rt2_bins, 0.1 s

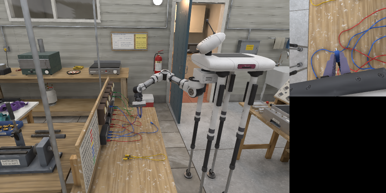R 715 30 166, -7 44 -90, 99 16 0, 12. Base. Camera 806 1383 889, -9 -92 -37, -100 9 1

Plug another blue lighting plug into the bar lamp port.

0 134 131 132 130 127 106 255 128 128 128
